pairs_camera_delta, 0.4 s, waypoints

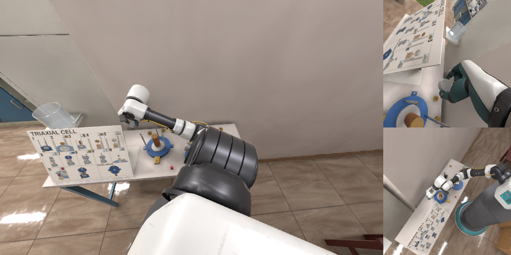R -314 -21 678, 2 58 81, -96 -20 17, 19, tips 15 22 125, 15 69 125, 7 45 64, -10 43 57, -22 41 52. Base. Head -69 50. Camera 714, 1 -64 -77

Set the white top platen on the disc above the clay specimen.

position x=+60 y=+11 z=-6 rotation rx=-0.4 ry=+17.1 rz=+20.9 grip=-15 thumb thumb_x=+1 thumb_y=+8 thumb_z=-1 index index_x=+2 index_y=-7 index_z=-1 middle middle_x=+0 middle_y=+0 middle_z=+1 ring ring_x=+0 ring_y=+0 ring_z=+0 little little_x=+0 little_y=+0 little_z=+0 | base forward=+0 left=+0 turn_left=+0.0 | head pan=+0.1 tilt=+0.0
